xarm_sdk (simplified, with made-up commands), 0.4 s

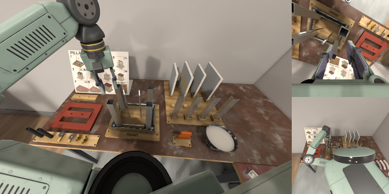R 575 30 261, 0 -1 -100, -3 100 -1, 38. Base. Head -17 47. Camera 232 -24 528, 65 -20 -73, -30 -95 0
arm.set_servo_cartesian([575.3, 30.1, 260.6, -179.6, 0.2, -178.0])
arm.set_gripper_position(266)
base.move(0.0, 0.0, 0.0)
head.move(-17.3, 46.9)

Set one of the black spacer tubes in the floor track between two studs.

arm.set_servo_cartesian([575.9, 139.2, 221.6, -179.8, 0.0, -164.3])
base.move(-0.1, 0.2, 0.0)
